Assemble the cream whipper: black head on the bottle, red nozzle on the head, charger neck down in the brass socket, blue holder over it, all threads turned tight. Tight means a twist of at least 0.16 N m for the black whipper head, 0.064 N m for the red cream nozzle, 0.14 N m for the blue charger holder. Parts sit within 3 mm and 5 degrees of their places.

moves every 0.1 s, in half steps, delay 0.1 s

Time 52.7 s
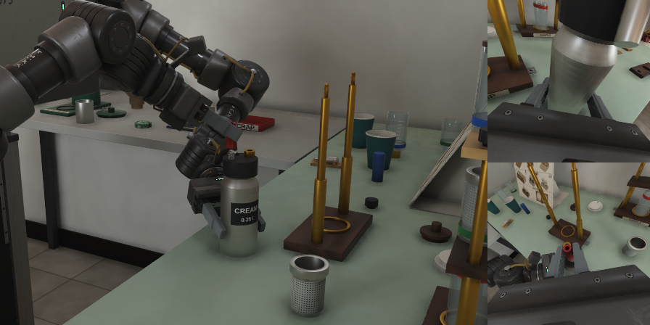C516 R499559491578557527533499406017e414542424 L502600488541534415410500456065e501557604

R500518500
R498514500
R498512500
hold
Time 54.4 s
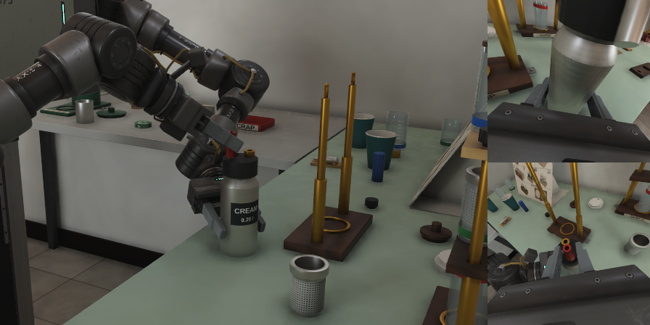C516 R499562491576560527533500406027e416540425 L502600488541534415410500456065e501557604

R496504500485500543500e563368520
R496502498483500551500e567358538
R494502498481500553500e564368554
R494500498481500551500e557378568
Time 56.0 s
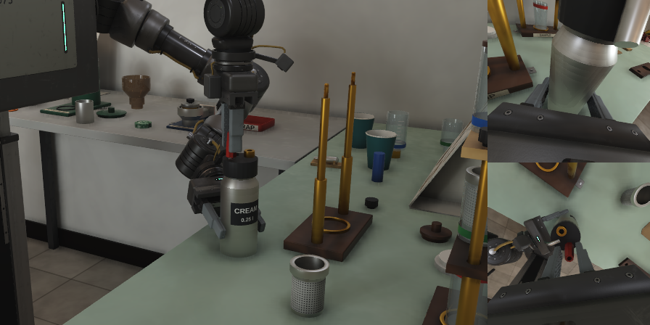C516 R497563490500600500533500406027e443487464 L502600488541534415410500456065e501557604

R498496498
R498496498500500500473e496488500
Re496486500
hold
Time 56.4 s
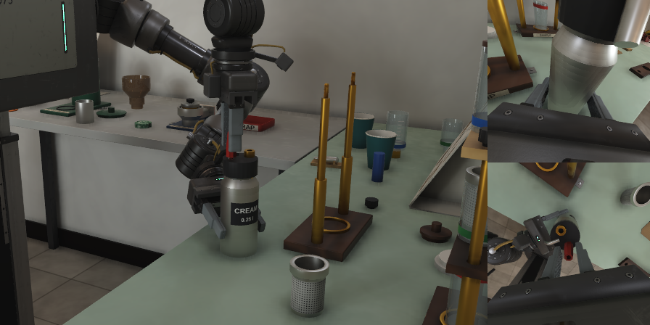C516 R497563490500600500533500406017e442485464 L502600488541534415410500456065e501557604

hold
R498498500500508500500
R500498500500544500500e494486502
R500500500500582500500e492474507
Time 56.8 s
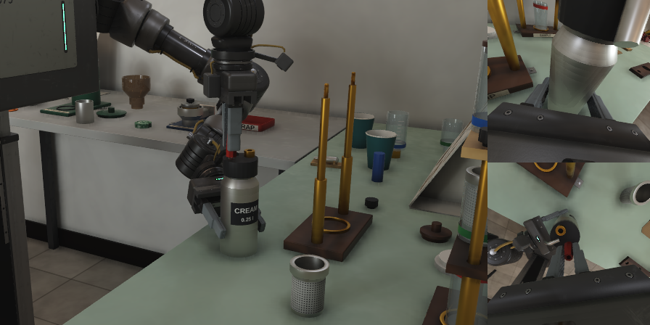C516 R497563490500600500521500402017e442484465 L502600488541534415410500456065e501556604

R498500500500602500500e493468511
R498500500500608500500e493472509
R500500500500610500500e494482506
R500500500500610500500e500496502
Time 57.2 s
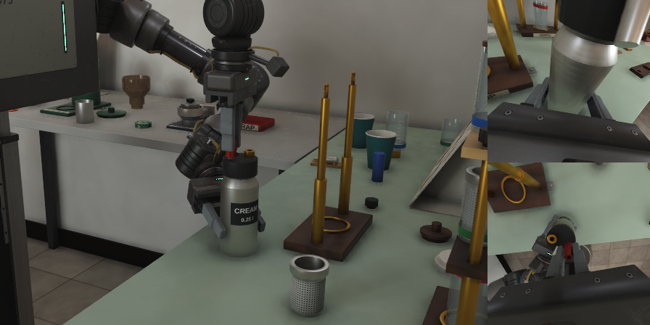C516 R496563490500600500448500415017e441479466 L502600488541534416410500456065e501556604

R500500500500608500500e500500500
R500500500500610500500e500498500
R500500500498608500500
R500500500498608500500e500502500
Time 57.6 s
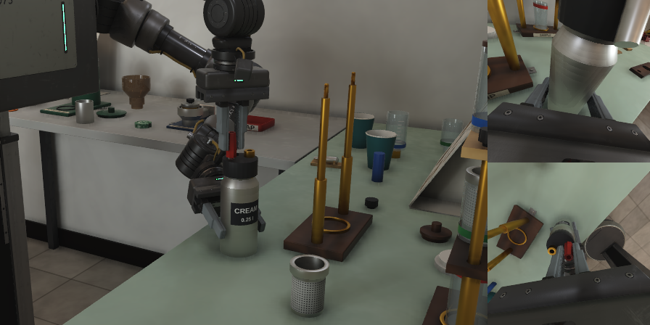C516 R497563490500600500403500477017e441479466 L502600488541534415410500456065e501556604

R498500500500608500500e498496500
R498500500500610500500e498498498
R500500500498608500500e498500500
R500500500500608500500e500498502
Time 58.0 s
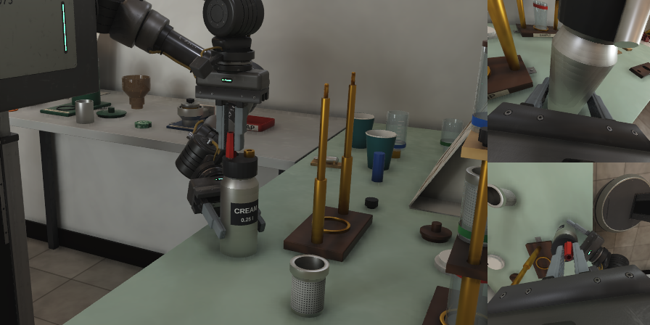C516 R496563490500600500415500552017e441479466 L502600488541534415410500456065e501557604

R500500500500608500500
R498500500500610500500e500500498
R498500498500608500500e500494502
R498500500498608500500e500498502
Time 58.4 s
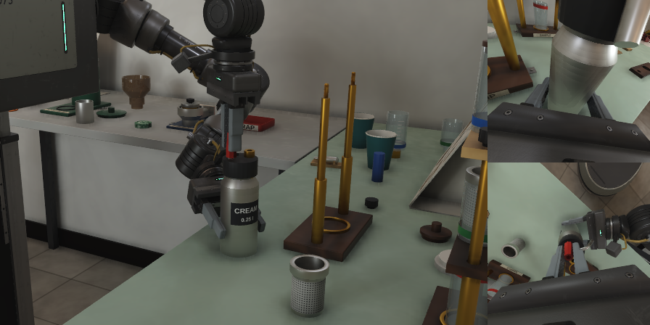C516 R496563490500600500485500599017e440479466 L502600488541534415410500456065e501557604

R500500500498608500500
R500500500500602500510e504514496
R498500498500566500509
R498498500500526500500
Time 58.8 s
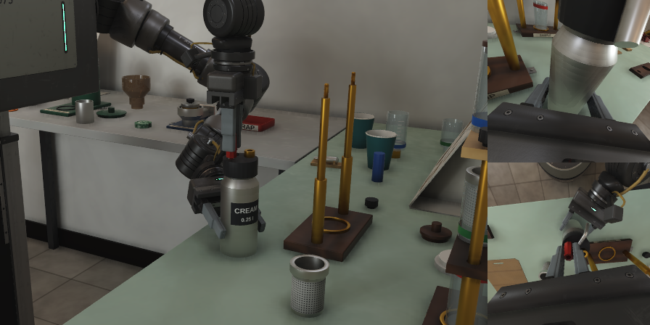C516 R496563490500600500542500591025e441481465 L502600488541534415410500456065e501557604

hold
R500500500500492500500
R500500500500452500500
R500498500500408500500
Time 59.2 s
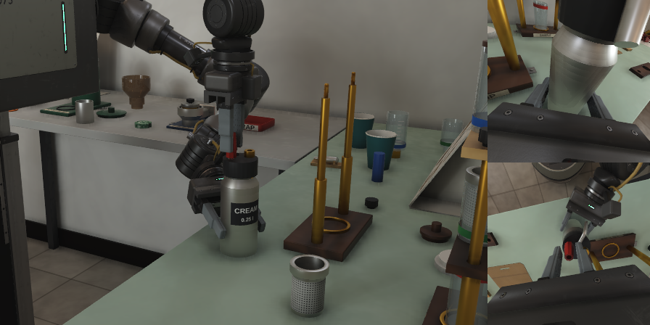C516 R497563490500600500530500595027e441480465 L502600488541534415410500456065e501557604

R498496500500384500500e493468514
R498498502500380500500
R498498502500380500500
R500500500500382500500
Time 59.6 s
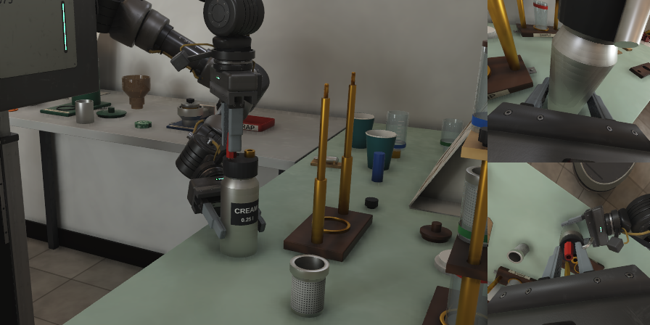C516 R497563490500600500440500580026e440475469 L502600488541534415410500456065e501556604

R500500498500380500500
R498500500500380500500e496490506
R498500502500380500500
R498498500502380500500e498496500
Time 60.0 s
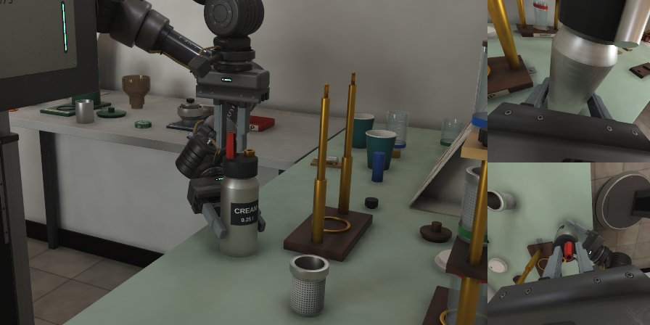C516 R496563490499600500401499517026e439472471 L502600488541534415410500456065e501557604

R500498500502382500500e500502496
R500500498500380498500e500504494
R500500500500380498500e500502498
R498498502500382500500e500498502
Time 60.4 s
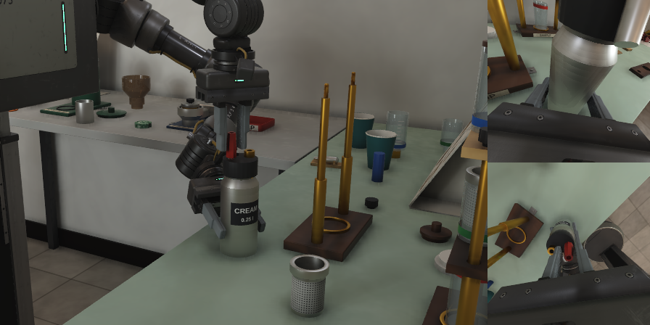C516 R497563490500600500430500429026e439472470 L502600488541534415410500456065e501557604

R498498502500382500500e500496502
R500500500500382500500e500498502
R500500500500382500500e500502500
R500500500500380500500e500502498
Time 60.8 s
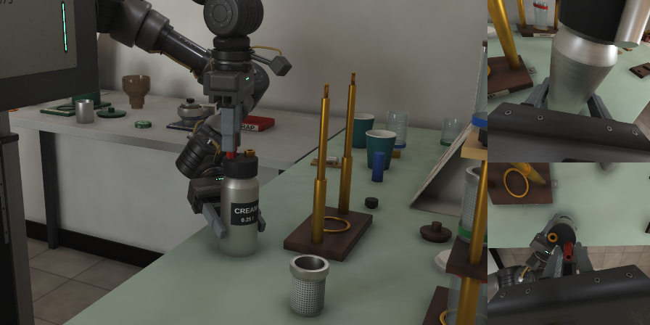C516 R497563490500600500496500400026e439472471 L502600488541534415410500456065e501557604

R498498500500378500500e500500498
R498498500500380500500e498498500
R498500500502380500500e498498500
R500500500502382500500e500500500
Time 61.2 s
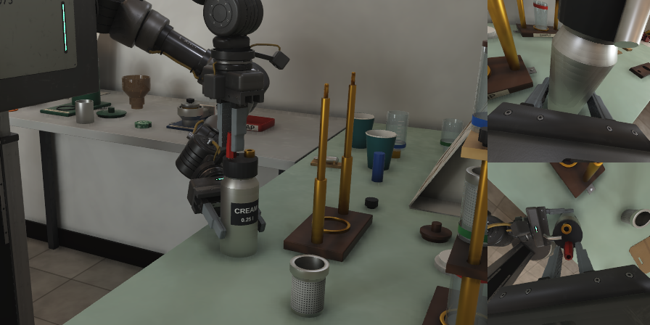C516 R496563490500600500581500441026e438471470 L502600488541534415410500456065e501557604

R500498500500382500500e502502500
R500500500500388500474
R498500500500428500500e500498502
R498500500500472500500
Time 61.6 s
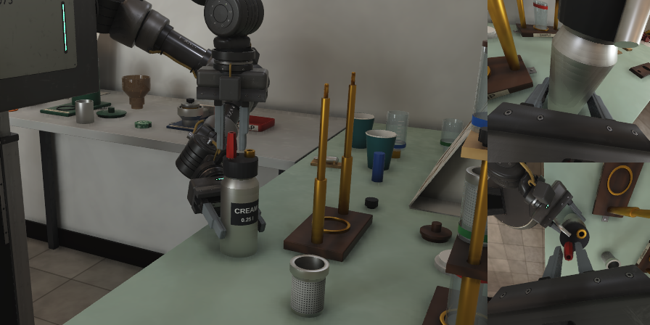C516 R496563490500600500600500501017e438471471 L502600488541534415410500456065e501557604

hold
R500498500500508500500
R500498500500548500500
R500498500500592500500
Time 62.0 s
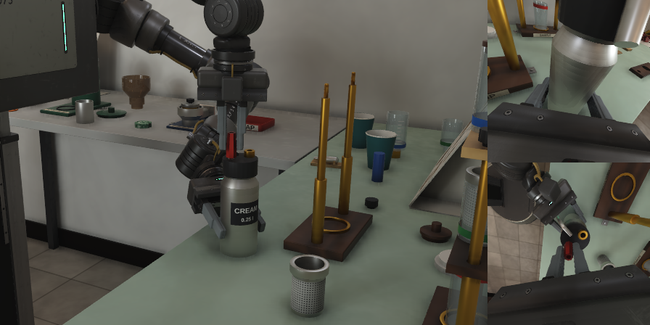C516 R497563490499600500599501489017e439472470 L502600488541534415410500456065e501557604

R498500500500616500500
R498500500500620500500
R498500500500620500500
R500498500500620500500e505518492
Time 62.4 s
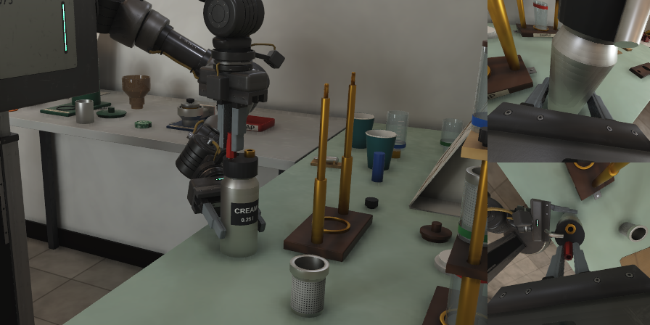C516 R496563490500600500548501413017e440478467 L502600488541534415410500456065e501557604

R500498500500620500500e504510496
R500500500498620500500e500502500
R498500500498618500500e500500502
R498500500498620500500e498496502
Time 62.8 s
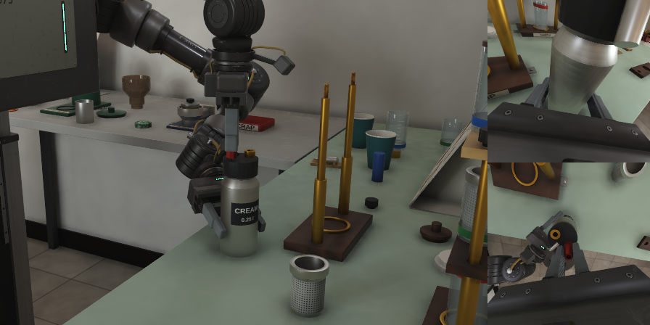C516 R497563490500600500476500403017e441479466 L502600488541534415410500456065e501556604

R498500500498620500500e500500502
R500498500498620500500e500500502
R500498500500618500500e500498502
R498500500500620500500e500496504
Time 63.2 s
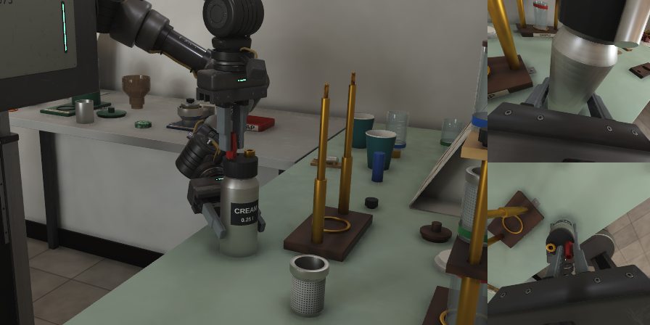C516 R497563490500600500406500465017e441479466 L502600488541534415410500456065e501556604

R498500500500620500500e500500500
R498498500500620500500e502500502
R500498500500618502500e502502504
R500500500500620502500e500502502
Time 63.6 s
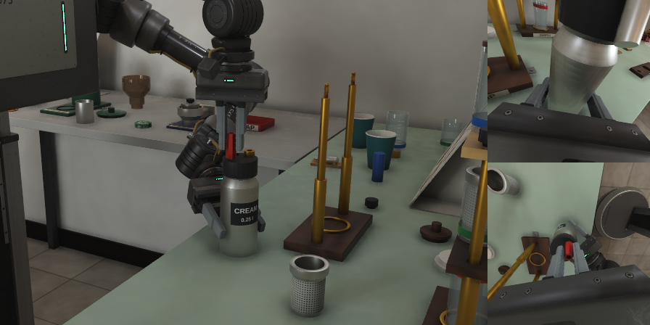C516 R497563490500600500412500548017e441479466 L502600488541534415410500456065e501556604

R498500500500618500500e500502498
R498500500500620500500e500500500
R498498500500620500500e500498502
R498498500500620500500e502502500
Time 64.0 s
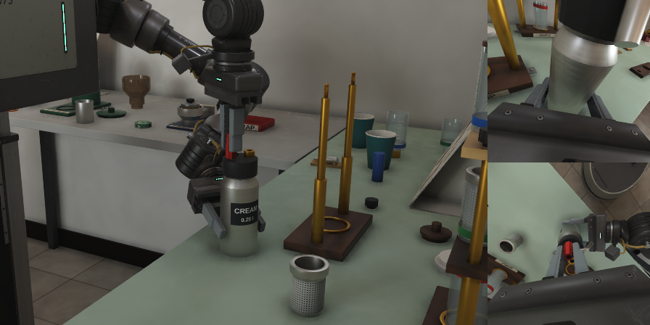C516 R497563490500600500469500595017e441479466 L502600488541534415410500456065e501557604

R498498500500620500500e504508498
R498500500500612500510e502508496 L500498500
R498500500500572500509
hold
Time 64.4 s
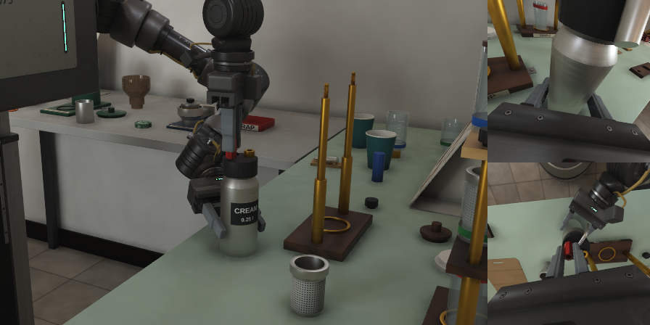C516 R496563490500600500541500591027e441480466 L502600488541534415410500456065e501556604

hold
hold
hold
R500498500500452500500
R500498502500404500500
